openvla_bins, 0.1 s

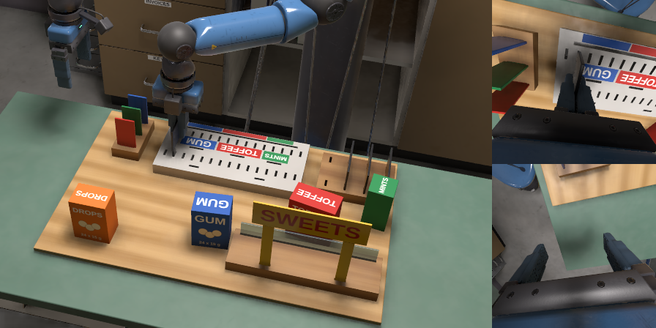R -365 -205 1510, -5 72 69, -23 67 -71, 94. L -142 -73 1502, -5 71 70, 97 19 -12, 7. Base. Camera 1078, 5 -72 -70

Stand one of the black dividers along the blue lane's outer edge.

128 128 128 128 128 128 255 127 129 129 128 128 128 0 128 128 128
